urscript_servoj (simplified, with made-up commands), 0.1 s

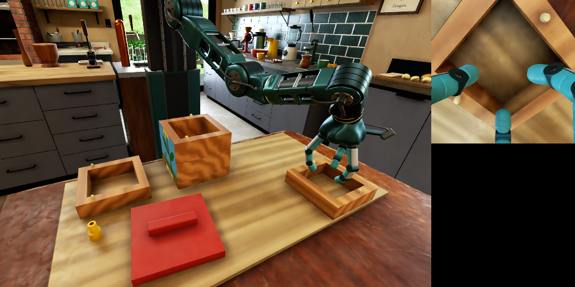R joints -15 55 50 41 -102 99, 601 216 80, 0 0 -100, 29 -96 0, 58, tips 0 -37 152, 32 19 153, -32 19 152. Torso joints 631. Base. Camera 881 -261 400, -79 39 -48, 43 90 3
servoj([-0.2661, 0.9552, 0.8765, 0.7201, -1.7863, 1.7201])
rq_move(155)
set_thumb([0.000, -0.037, 0.152])
set_index([0.032, 0.019, 0.153])
set_middle([-0.032, 0.019, 0.152])
set_torso([0.631])
set_base([0.000, 0.000, 0.0000])

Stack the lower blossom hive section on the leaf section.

servoj([-0.2645, 0.9442, 0.7932, 0.7090, -1.7149, 1.6555])
rq_move(136)
set_thumb([0.000, -0.045, 0.152])
set_index([0.039, 0.023, 0.153])
set_middle([-0.039, 0.023, 0.152])
set_base([0.000, 0.000, -0.0002])
